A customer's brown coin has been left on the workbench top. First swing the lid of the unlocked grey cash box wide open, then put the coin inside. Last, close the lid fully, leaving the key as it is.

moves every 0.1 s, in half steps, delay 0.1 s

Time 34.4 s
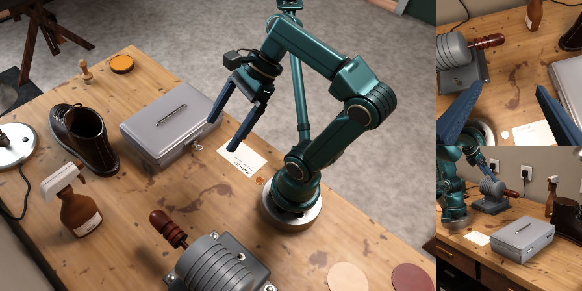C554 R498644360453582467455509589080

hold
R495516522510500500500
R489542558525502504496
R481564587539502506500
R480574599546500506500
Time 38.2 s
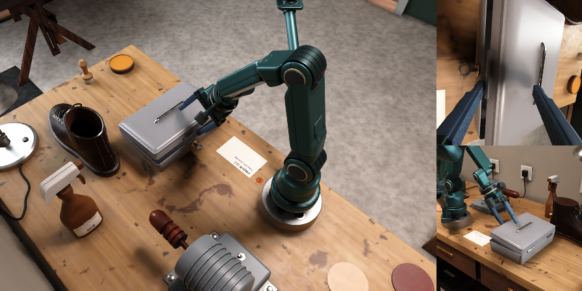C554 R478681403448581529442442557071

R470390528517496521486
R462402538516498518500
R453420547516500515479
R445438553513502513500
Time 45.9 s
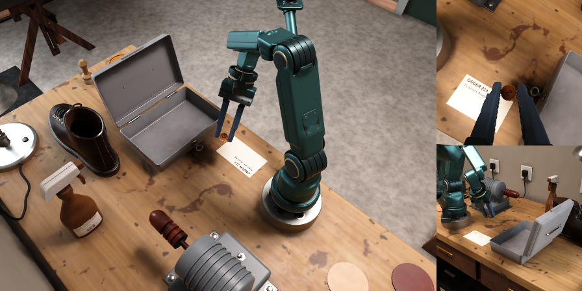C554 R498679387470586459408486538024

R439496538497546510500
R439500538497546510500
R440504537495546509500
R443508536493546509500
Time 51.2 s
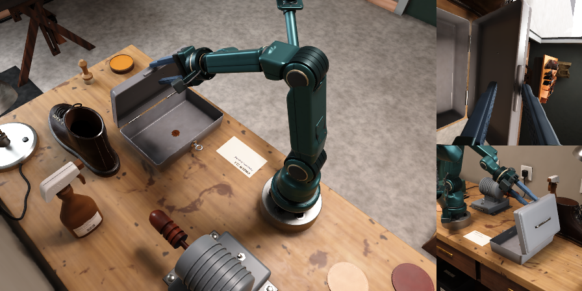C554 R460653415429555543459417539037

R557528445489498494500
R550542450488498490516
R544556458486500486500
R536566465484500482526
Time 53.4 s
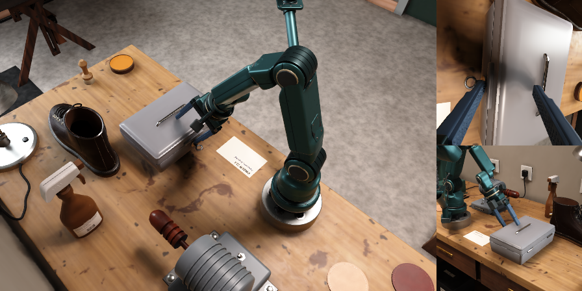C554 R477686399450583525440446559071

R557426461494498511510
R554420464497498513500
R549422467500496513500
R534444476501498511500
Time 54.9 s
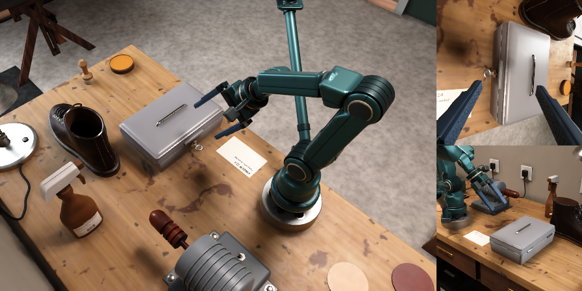C554 R490667390441578522444441559080

done
